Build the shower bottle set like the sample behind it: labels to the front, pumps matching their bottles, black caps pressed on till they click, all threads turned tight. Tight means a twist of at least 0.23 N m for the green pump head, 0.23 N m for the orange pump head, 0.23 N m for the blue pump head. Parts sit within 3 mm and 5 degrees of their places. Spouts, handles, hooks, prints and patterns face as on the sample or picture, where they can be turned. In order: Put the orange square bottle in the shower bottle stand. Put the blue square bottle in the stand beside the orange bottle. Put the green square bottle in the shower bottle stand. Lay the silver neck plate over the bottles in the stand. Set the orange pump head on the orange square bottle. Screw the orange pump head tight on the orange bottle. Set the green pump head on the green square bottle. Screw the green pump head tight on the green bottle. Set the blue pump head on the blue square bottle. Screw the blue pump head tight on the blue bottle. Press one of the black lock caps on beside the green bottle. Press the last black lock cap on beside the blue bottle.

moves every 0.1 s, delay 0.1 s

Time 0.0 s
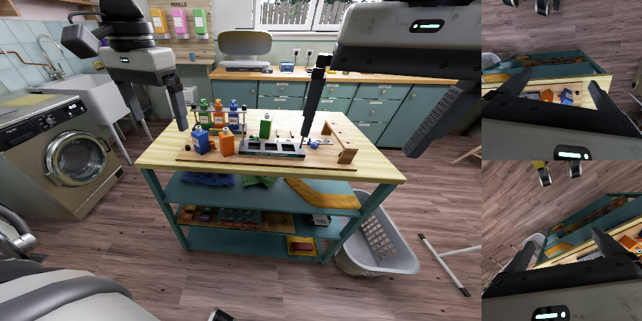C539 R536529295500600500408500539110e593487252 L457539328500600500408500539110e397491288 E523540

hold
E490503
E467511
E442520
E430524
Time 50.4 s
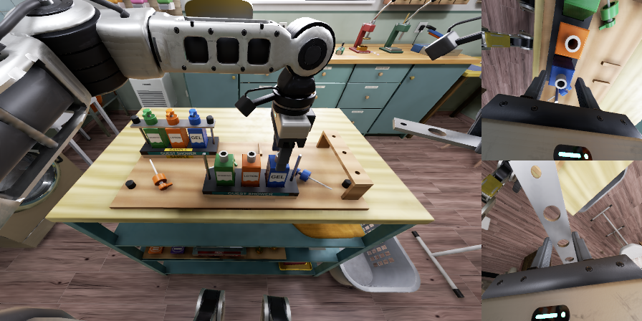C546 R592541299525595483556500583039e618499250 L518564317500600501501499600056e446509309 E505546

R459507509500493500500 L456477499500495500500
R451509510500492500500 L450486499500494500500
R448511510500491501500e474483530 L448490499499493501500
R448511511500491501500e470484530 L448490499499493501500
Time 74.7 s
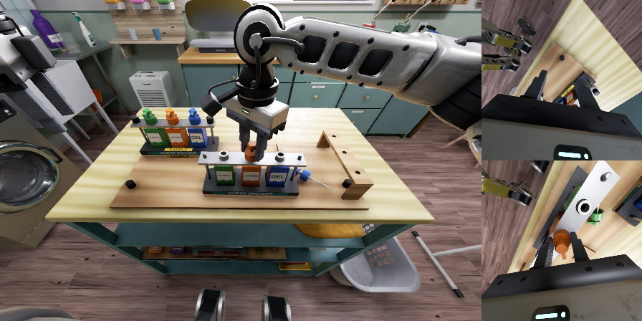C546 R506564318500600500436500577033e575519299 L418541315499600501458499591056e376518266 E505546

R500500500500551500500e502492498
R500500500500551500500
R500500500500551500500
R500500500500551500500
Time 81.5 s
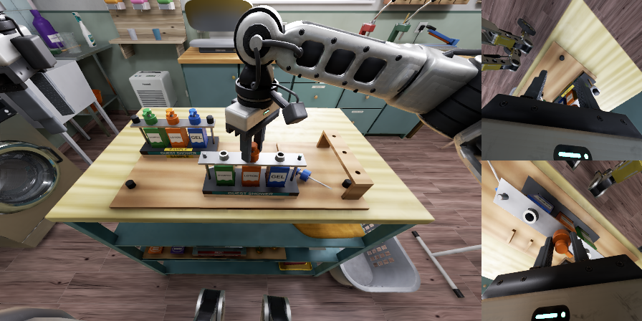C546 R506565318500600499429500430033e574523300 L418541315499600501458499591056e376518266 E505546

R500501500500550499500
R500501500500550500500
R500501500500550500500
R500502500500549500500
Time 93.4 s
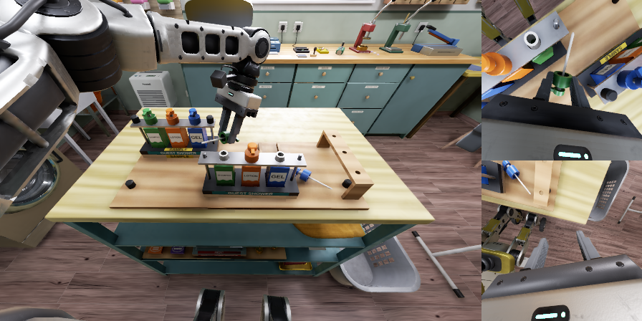C546 R592541300500600501590500544056e626518245 L489564337474593475435502576032e443506308 E505546

L502477491511508470500
L503483490511509469500
L504487490511509469500
L504490490511508469500e445516481
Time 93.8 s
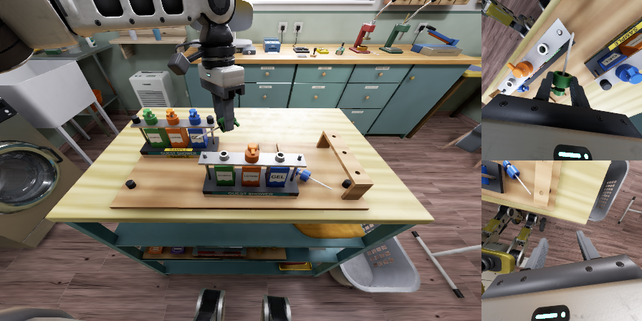C546 R592541300500600501590500544056e626518245 L490555334509599490447513584032e422504304 E505546

L503491489511509469500e448521478
L502490489511509469500e452527476
L502490489511509470500
L502490488511509470500
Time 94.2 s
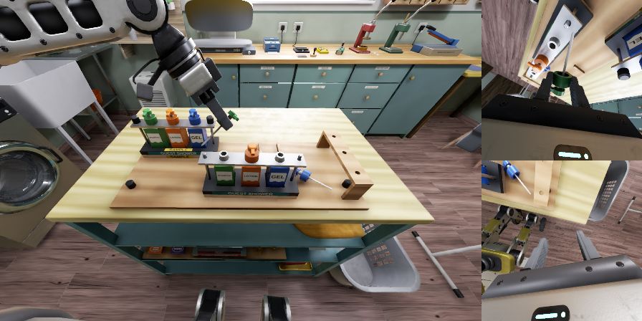C546 R592541300500600501590500544056e626518245 L491551329553585502467518593032e399513294 E505546

L502489488510509469500
L501489487510509469500
L500488487511509469500
L499488487511508470500
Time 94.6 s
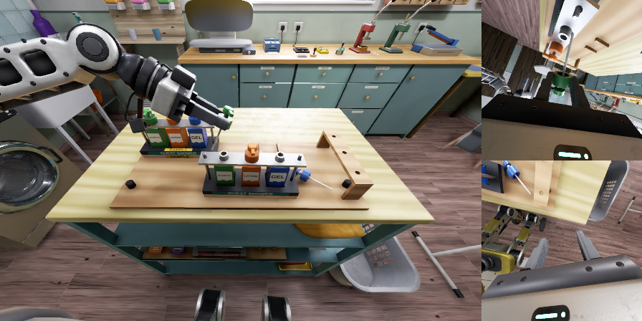C546 R592541300500600500590500544056e626518245 L492545323589546503490512599032e383532280 E505546

L498490490509506476500
L498493493507505483500
L499496496504503490500
L500499498502501495500
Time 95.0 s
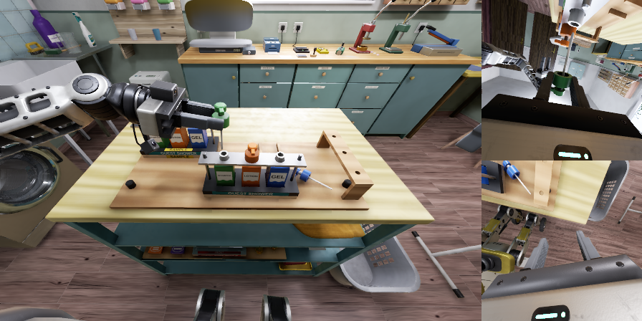C546 R592541300500600501590500544056e626518245 L491541319599515499501501600032e380541275 E505546

hold
hold
hold
L500510500500502501500e502509501
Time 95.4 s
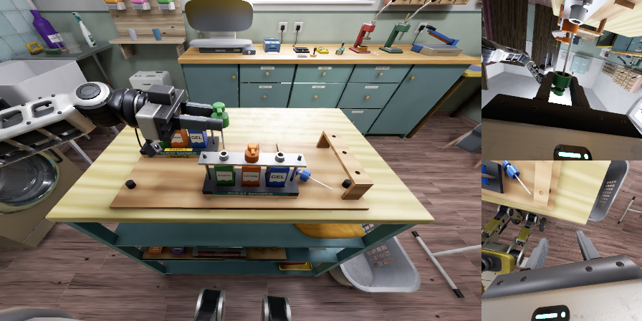C546 R592541300500600501590500544056e626518245 L491541318599513499501500600032e380542274 E505546

L500521499500503501500e504518500
L500527500e504521498
L500529500e503518496
L500528500
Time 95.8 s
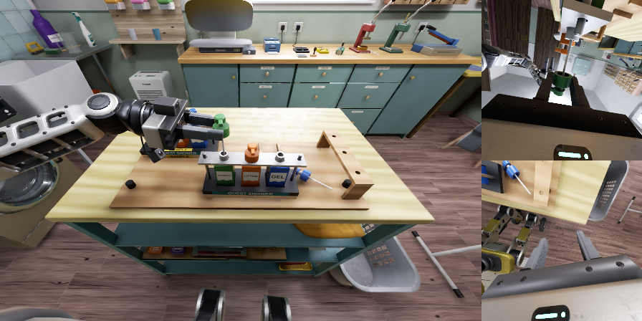C546 R592541300500600500590500544056e626518245 L491548318599513496504500600032e381548274 E505546

L500524500
L500515500
L500506500
hold
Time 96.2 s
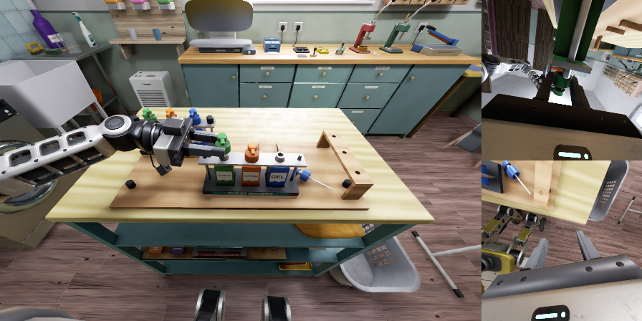C546 R592541300500600501590500544056e626518245 L491559318599513496504500600032e382553273 E505546

hold
hold
L500504500
L500508500
L500509500
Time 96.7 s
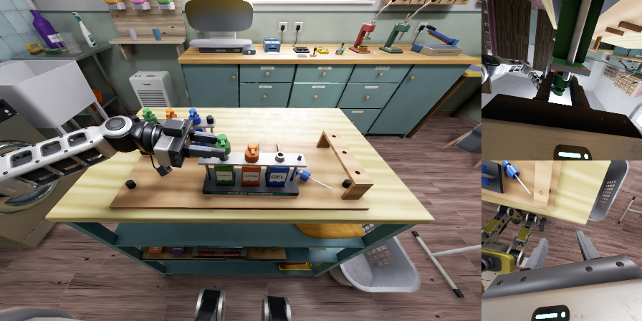C546 R592541300500600501590500544056e626518245 L491560318599514496504500600032e382553273 E505546

L500508500
L500505500501500500500
hold
hold
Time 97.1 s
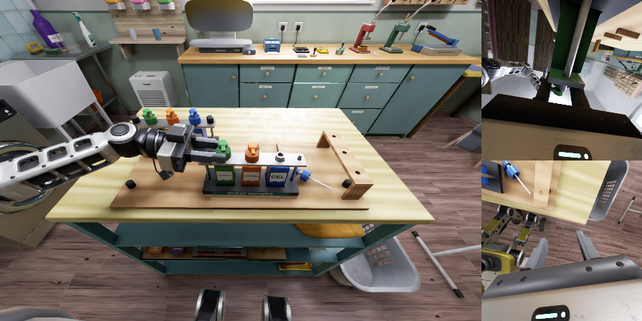C546 R592541300500600501590500544056e626518245 L491563318599514496504500600032e383555272 E505546

L500500500500500499524
hold
hold
hold
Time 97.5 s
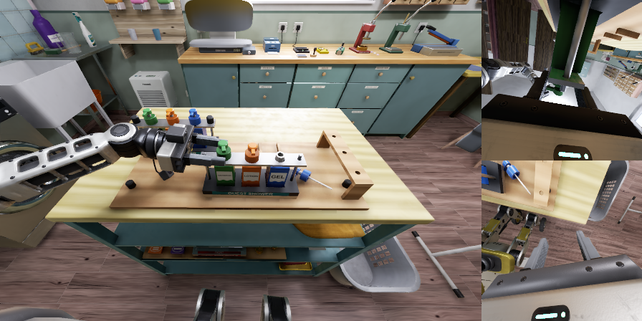C546 R592541300500600501590500544056e626518245 L491563318599513496504500600056e383555272 E505546

L500500500500499501500
L500500501500494506500
L500499501499490511500
L500499500499488513500
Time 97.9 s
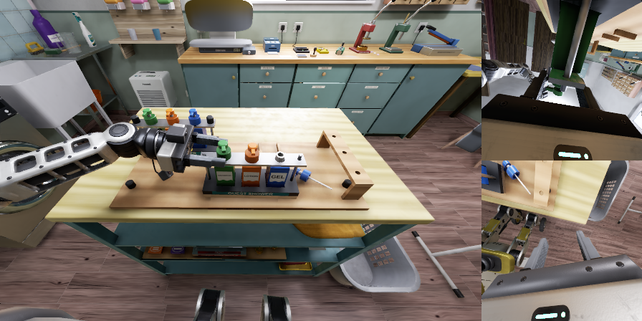C546 R592541300500600500590500544056e626518245 L491563318598519502498500600056e381550271 E505546

L500500500498487513500
L500499500498486513500
L499499500497486513500
L499499501496486513500
